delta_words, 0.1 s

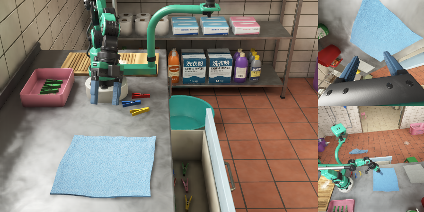R -139 484 846, -9 88 -47, 72 38 58, 56. Camera 644, 0 51 86, 100 0 0

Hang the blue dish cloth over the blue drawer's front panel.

R right 18 down 19 near 15 ccw 23 tipleft 14
